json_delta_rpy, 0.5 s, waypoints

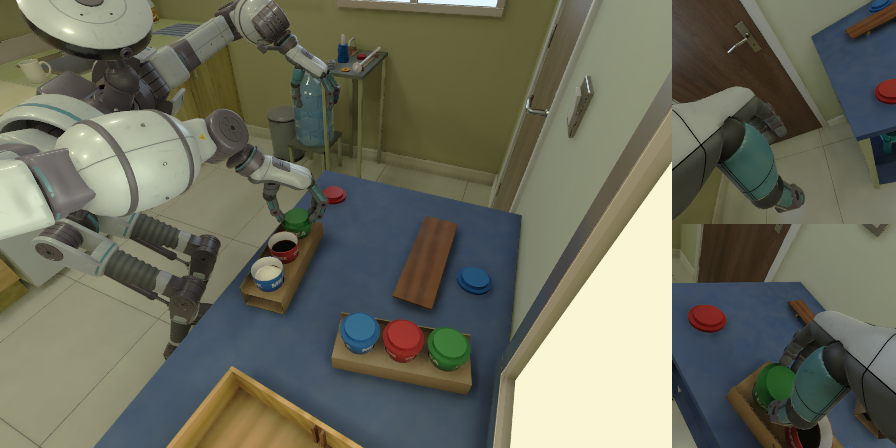R 601 -236 101, 2 1 -100, 99 13 2, 53, tips 20 21 152, 30 94 154, 5 95 154. L 616 226 167, 1 0 -100, -99 16 -1, 80, tips 21 -7 153, 30 -108 155, 6 -108 154. Camera 725 -859 631, -4 74 -67, 100 3 -3

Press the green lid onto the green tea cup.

{"right": {"position": {"x": 0.2, "y": -1.4, "z": 5.5}, "rotation": {"roll": 0.1, "pitch": 0.7, "yaw": 0.0}, "grip": 0.32, "thumb": {"thumb_x": 1.3, "thumb_y": 3.3, "thumb_z": 0.3}, "index": {"index_x": 0.3, "index_y": -1.6, "index_z": 0.3}, "middle": {"middle_x": 0.6, "middle_y": -2.2, "middle_z": -0.5}}, "left": {"position": {"x": 3.5, "y": -0.8, "z": -1.4}, "rotation": {"roll": 0.1, "pitch": 0.2, "yaw": 0.0}, "grip": 0.68, "thumb": {"thumb_x": 0.2, "thumb_y": 0.6, "thumb_z": 0.0}, "index": {"index_x": 0.0, "index_y": 0.1, "index_z": 0.0}, "middle": {"middle_x": 0.0, "middle_y": -0.2, "middle_z": 0.0}}}
